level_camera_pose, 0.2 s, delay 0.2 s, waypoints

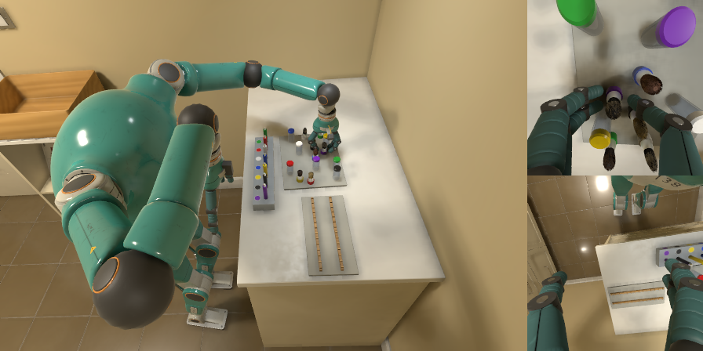R -147 592 450, 0 100 0, 10 0 100, 126, tips 0 -75 146, 12 74 147, -12 74 147. L 165 835 864, 0 100 0, -100 0 -4, 32, tips 0 25 145, 12 -24 147, -12 -24 146. Base. Camera 1670, -6 75 66, 100 7 0
R463648362500600500510500600126t500500500i500500500m500500500 L541709466500600500400500496032t500500500i500500500m500500500 B500500500

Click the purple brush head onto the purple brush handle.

R464648363500600500510500600126 L541709466500600500400500497017t500493500i500509500m500508500
